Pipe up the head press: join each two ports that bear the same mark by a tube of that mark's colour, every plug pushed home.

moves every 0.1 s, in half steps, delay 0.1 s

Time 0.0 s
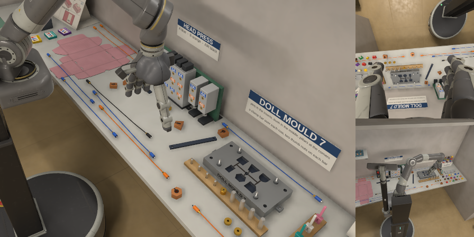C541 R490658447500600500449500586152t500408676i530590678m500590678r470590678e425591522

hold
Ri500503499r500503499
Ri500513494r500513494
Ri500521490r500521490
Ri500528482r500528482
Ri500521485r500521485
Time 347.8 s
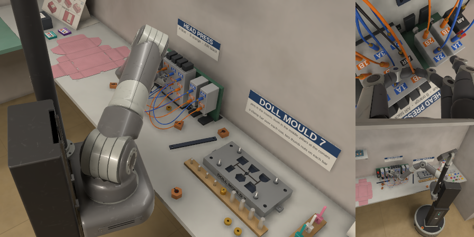C541 R494735610549540578448442563005t500482659i530595676m500511661r470595676e486636493

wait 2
Rt500522485i500502499m500468474r500502499
Rt500510492i500514493m500485487r500514493
Rt500495497i500517491m500507497r500517491
R501500502t500489499i500522487m500516499r500522487
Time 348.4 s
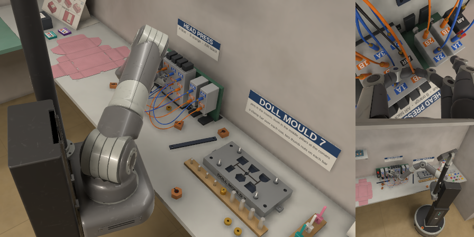C541 R494735610549540578448441563006t500482659i530602673m500510661r470602673e486636493

Rt500488500i500516489m500519500r500516489
R500498497t500488501i500513490m500514502r500513490
Rt500492500i500508493m500505500r500508493
Rt500494500
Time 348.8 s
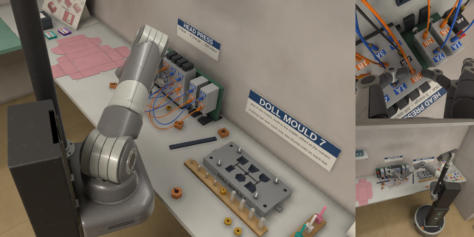C541 R493735610548540578448442562034t500471658i530622660m500527660r470622660e486636493

Rm500499500
Rt500498500
Ri500503497r500503497
Rt500501500
Rt500502501
Rt500503501
R498496494
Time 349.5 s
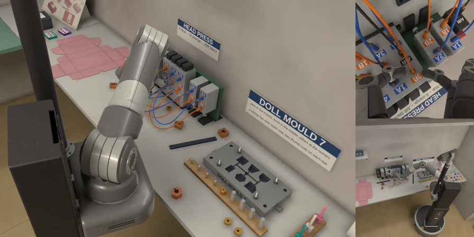C541 R493735610549540578448442562035t500469658i530622659m500527660r470622659e486636493

R492492486t500502501
R481482474t500502501
R471472459
R462458444t500501500
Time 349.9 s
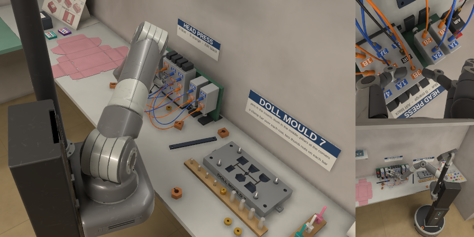C541 R490732604548540578448441562033t500471659i530622659m500527660r470622659e485630491

R454448429496500501500
R454442415490498503500t500500499
R461444408482496506500
R467448403476494507500
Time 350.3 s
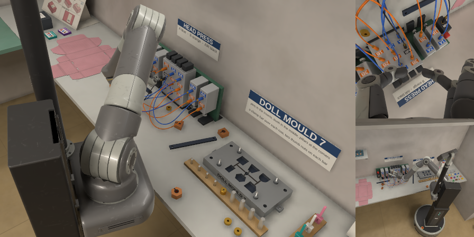C541 R480720586545546576448445565032t500471658i530622659m500527660r470622659e484611482

R471452401470492507500
R472454399466490507500
R472454399466490507500
R473454401467492506500
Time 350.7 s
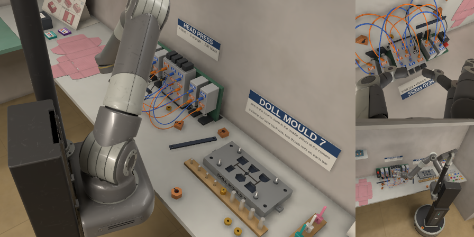C541 R474710564537564567445458572032t500471658i530622659m500527660r470622659e486592464

R474456405468492503500
R477464420472492503500
R482474441478494504500
R490484465485498503500
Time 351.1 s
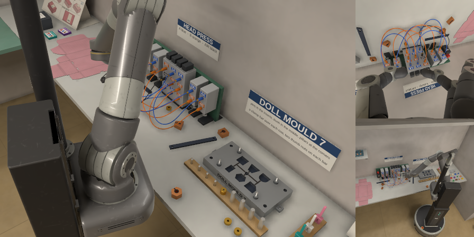C541 R469702546532577555441471575032t500471658i530622659m500527660r470622659e483580448

R495492486
R498498497496500501500
hold
hold
